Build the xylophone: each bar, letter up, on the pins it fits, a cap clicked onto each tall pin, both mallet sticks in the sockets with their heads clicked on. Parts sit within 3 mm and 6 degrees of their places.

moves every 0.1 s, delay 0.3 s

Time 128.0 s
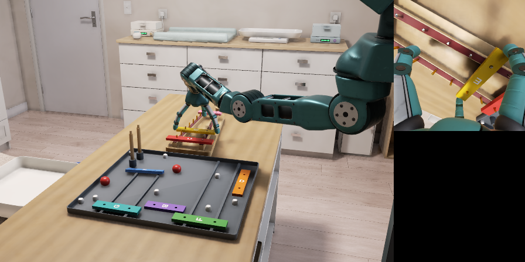C520 R502628617504599513475514404148t500412649i581547646m419547647e539588545

Rm498501499
Ri500500499
hold
hold
hold
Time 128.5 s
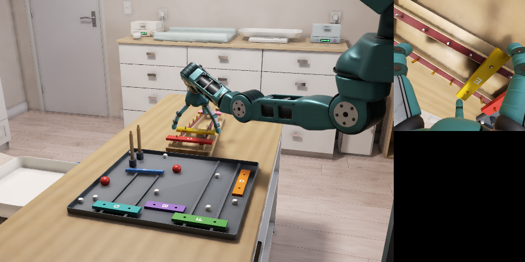C520 R502628617504599513475514404148t500402643i585549644m414549643e539588545

R499492497t500504504i497498503m505497504
R496483493t500510507i493496506m509495507
R491474485499499500500t500512508i491495507m511494508
R486467476t500512506i490494507m510494506
R481461469499498500500i496498503m506497503
R478459464499498500500t500500499i496498503m504498502
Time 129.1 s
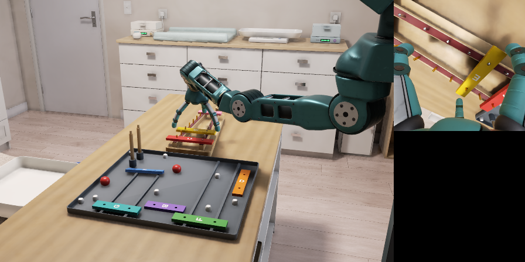C520 R501625616503599513475514404148t500405647i583548646m418547646e539587545

R476459460499498500500t500498499i497498501
R475463458499498500500t500499500
R472475454499497500500t500499500i497498501m502499501
R469488450498497500500t500505502i493496503m507496502
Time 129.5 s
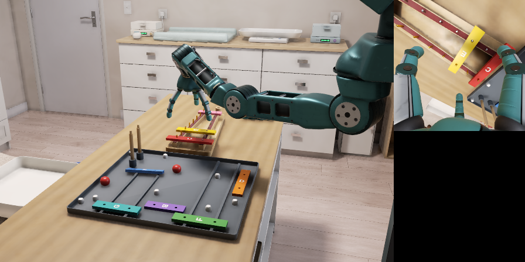C520 R493609604503599512478513403148t500417652i575543651m427542652e533582540

R468496448498497500500t500502501i500500501m500500499
R468499447i501501499m499501499
R468500447499498500500
R468502448499497500500
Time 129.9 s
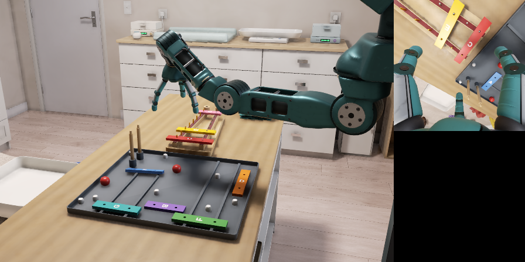C520 R481598584502599511481511402148t500415652i570541653m430541653e524576530

R471511452499498500500
R474523458499498500500
R483541474499499500500
R494553490
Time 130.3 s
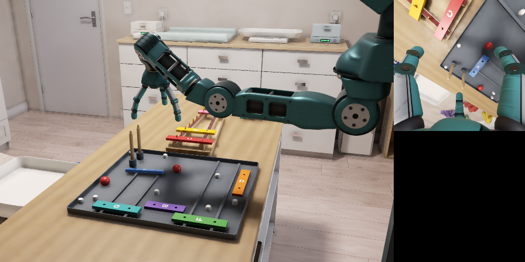C520 R467598561502599510485510402148t500417653i571541652m429541653e517573516

R499553499
R500544501
R501530500
R501518500
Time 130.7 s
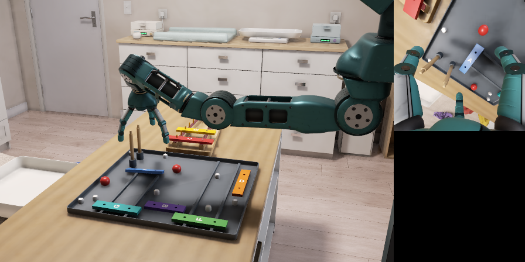C520 R459614549502600509486509401148t500417653i572541652m429541653e515581508

R500508500
R500504501
hold
hold
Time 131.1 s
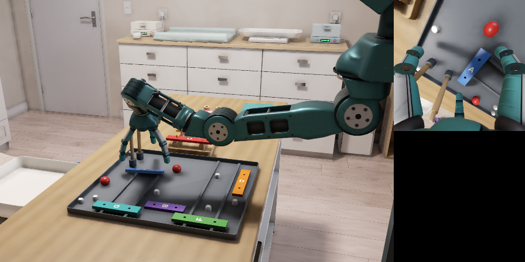C520 R460628549502600509486509401148t500417653i572541652m429541653e517591508

hold
R500504500
R500508500
R500511500
R500512501
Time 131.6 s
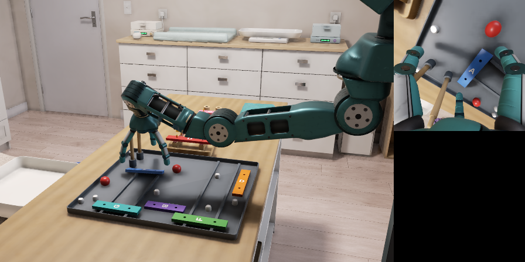C520 R460629549502600509486509401148t500417653i572541652m429541653e517592508

R500512501
R500511500t500503500i497498500m502499500
R500509500t500508500i492495500m507496500
R500507500t500509500i495497501m505497501
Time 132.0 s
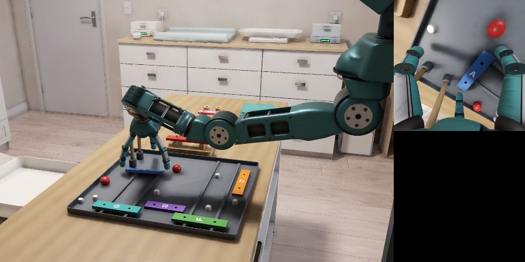C520 R460633549502600509486509401148t500417653i572541652m429541653e517594508

Rt500503501i495497502m505497502
Rt500504502i491495503m509495503
Rt500503502i490494503m510494503
Rt500504501
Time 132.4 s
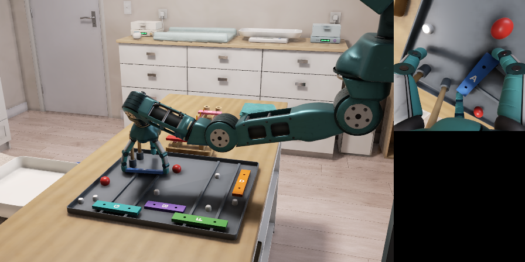C520 R459637549502600509486509401137t500424653i567538652m433539653e518595508

hold
hold
hold
hold
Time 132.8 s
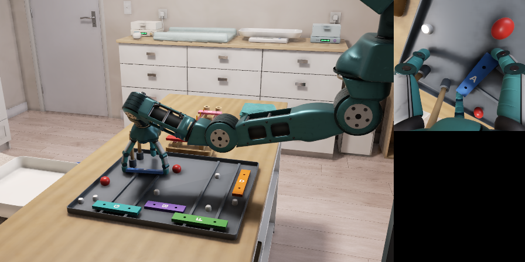C520 R460638549502600509486509401133t500428655i566538653m434538654e518595508

R501493496
R502486490500501500500
R503481480500505500500
R503479471501510501500
R491479465502513508500
R478481464503515515500
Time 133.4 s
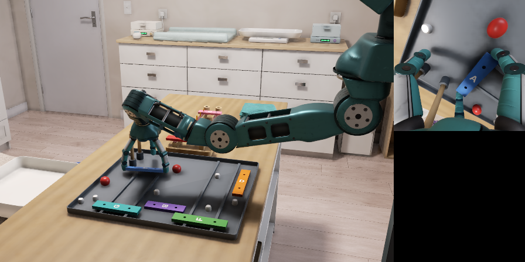C520 R460635547501600509486509401132t500429655i566538653m434538654e518596507

R468483465502516520500
R463484467500516523500
R462484465497515524500
R463484462494515523500
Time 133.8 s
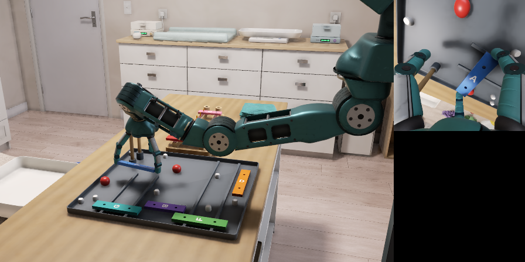C520 R456626534491599512467509406132t500429655i566538653m434538654e515594499

R467484459491516521500
R470485456488517518500
R475485453486516516500
R479485451484516515500
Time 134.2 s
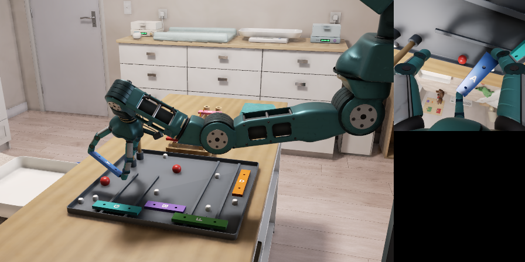C520 R439619518462591515446491416132t500429655i566538653m434538654e513588490

R482485450481516514500
R485484449480515513500
R488484449478514511500
R491483448477513509500
